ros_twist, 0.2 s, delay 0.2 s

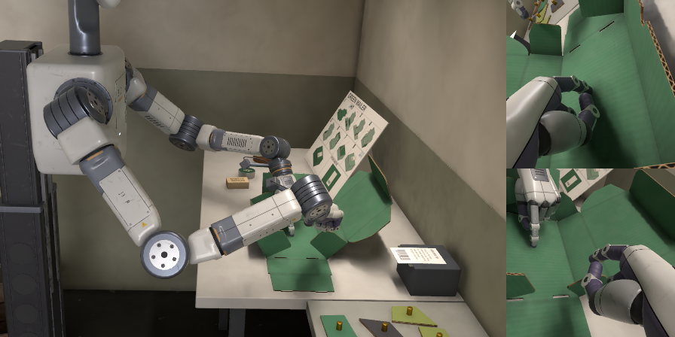R 602 -156 98, -2 27 -96, 55 80 21, 0, tips 32 78 94, 29 110 121, 5 40 64, -10 38 59, -22 38 54. L 572 89 8, 10 -4 -99, -30 95 -7, 0, tips 32 -78 94, 29 -110 121, 5 -40 64, -10 -38 59, -22 -38 55. Base. Camera 348 -1442 745, 7 93 -35, 100 -6 5

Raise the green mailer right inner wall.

right_twist: {linear: {x: -0.032, y: -0.227, z: -0.068}, angular: {x: -0.68, y: 0.00, z: 0.48}}
right_gripper: {position: 0.000}
right_thumb: {thumb_x: 0.000, thumb_y: 0.000, thumb_z: 0.000}
right_index: {index_x: 0.000, index_y: 0.000, index_z: 0.000}
right_middle: {middle_x: 0.000, middle_y: 0.000, middle_z: 0.000}
right_ring: {ring_x: 0.000, ring_y: 0.000, ring_z: 0.000}
right_little: {little_x: 0.000, little_y: 0.000, little_z: 0.000}
left_twist: {linear: {x: 0.000, y: 0.000, z: 0.000}, angular: {x: 0.00, y: 0.00, z: 0.00}}
left_gripper: {position: 0.000}
left_thumb: {thumb_x: 0.000, thumb_y: 0.000, thumb_z: 0.000}
left_index: {index_x: 0.000, index_y: 0.000, index_z: 0.000}
left_middle: {middle_x: 0.000, middle_y: 0.000, middle_z: 0.000}
left_ring: {ring_x: 0.000, ring_y: 0.000, ring_z: 0.000}
left_little: {little_x: 0.000, little_y: 0.000, little_z: 0.000}
cmd_vel: {linear: {x: 0.000, y: 0.000}, angular: {z: 0.00}}
